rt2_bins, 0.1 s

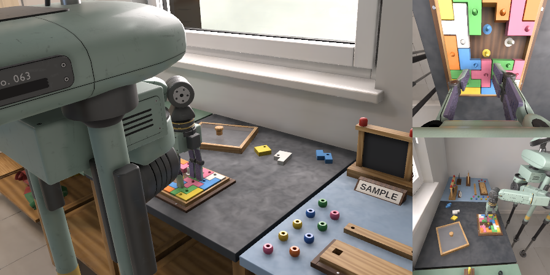R 498 192 39, 0 0 -100, 100 1 0, 48. Base. Camera -141 -576 590, 63 67 -40, 70 -71 -8

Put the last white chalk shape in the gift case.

0 130 128 131 128 128 128 134 128 128 128
